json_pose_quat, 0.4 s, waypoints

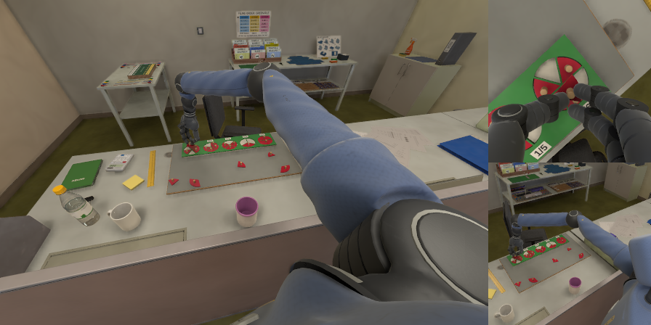R 1050 -275 78, 13 12 -98, 91 39 17, 1, tips 0 -12 176, 15 14 178, -15 9 177. Base. Head -34 42. Camera 128 -52 710, 62 -41 -67, -55 -83 0
{"arm": {"position": [1.050, -0.275, 0.078], "rotation": [0.024, 0.546, 0.833, 0.087], "gripper": 0.001, "thumb": [0.000, -0.012, 0.176], "index": [0.015, 0.014, 0.178], "middle": [-0.015, 0.009, 0.177]}, "base": [0.000, 0.000, 0.000], "head": [-0.586, 0.729]}

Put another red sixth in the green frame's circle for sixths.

{"arm": {"position": [1.070, -0.255, 0.062], "rotation": [0.034, 0.578, 0.810, 0.093], "gripper": 0.000, "thumb": [0.000, -0.010, 0.176], "index": [0.015, 0.009, 0.176], "middle": [-0.015, 0.008, 0.176]}, "head": [-0.583, 0.727]}
